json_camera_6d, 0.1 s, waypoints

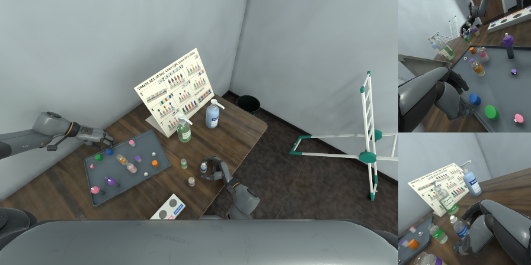R 28 162 716, -88 2 47, 26 -81 52, 55, tips 17 11 123, 27 82 124, 6 82 125, -13 40 67. L -453 68 746, 0 55 84, -99 14 -9, 34, tips 17 -22 124, 26 -72 125, 6 -72 125, -13 -40 67. Base. Head 0 57. Camera 727, 0 -54 -84
{"right": {"position": [0.028, 0.162, 0.716], "rotation": [-0.390, -0.582, -0.713, 0.256, -0.813, 0.523], "gripper": 0.055, "thumb": [0.017, 0.011, 0.123], "index": [0.027, 0.082, 0.124], "middle": [0.006, 0.082, 0.125], "ring": [-0.013, 0.040, 0.067]}, "left": {"position": [-0.453, 0.068, 0.746], "rotation": [0.172, 0.824, -0.540, -0.985, 0.145, -0.093], "gripper": 0.034, "thumb": [0.017, -0.022, 0.124], "index": [0.026, -0.072, 0.125], "middle": [0.006, -0.072, 0.125], "ring": [-0.013, -0.040, 0.067]}, "base": [0.000, 0.000, 0.000], "head": [-0.002, 0.994]}

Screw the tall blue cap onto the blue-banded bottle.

{"right": {"position": [0.028, 0.162, 0.716], "rotation": [-0.390, -0.582, -0.714, 0.256, -0.813, 0.523], "gripper": 0.055, "thumb": [0.017, 0.010, 0.123], "index": [0.027, 0.083, 0.124], "middle": [0.006, 0.083, 0.125], "ring": [-0.013, 0.040, 0.067]}, "left": {"position": [-0.451, 0.077, 0.749], "rotation": [0.175, 0.823, -0.540, -0.985, 0.148, -0.094], "gripper": 0.034, "thumb": [0.017, -0.021, 0.124], "index": [0.025, -0.072, 0.125], "middle": [0.006, -0.072, 0.125], "ring": [-0.013, -0.040, 0.065]}, "base": [0.000, 0.000, 0.000], "head": [-0.014, 0.982]}
